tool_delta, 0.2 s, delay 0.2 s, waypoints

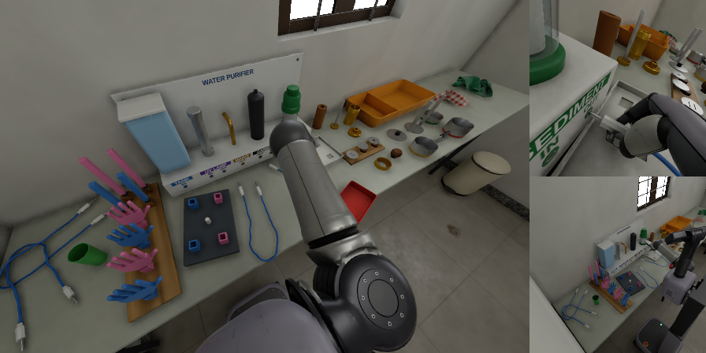R 188 598 622, -22 88 41, 88 0 47, 0, tips 11 37 102, 14 42 103, 6 38 53, -8 36 48. Base. Head -29 53. Camera 623, 0 80 60, 100 0 0

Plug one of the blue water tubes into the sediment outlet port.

R516498506500501500500t510538467i509465467m499500500r500499500 B500500500 E499500
